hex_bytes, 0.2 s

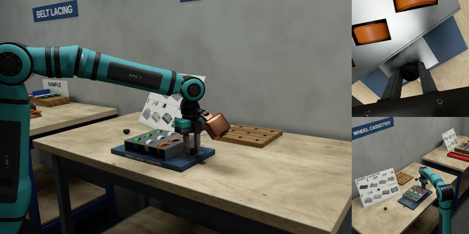R 42 380 1088, 0 100 0, 87 0 49, 29. Camera 420, -1 23 97, 100 4 0

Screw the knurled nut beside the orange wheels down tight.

8018058017F17F9D2BC25
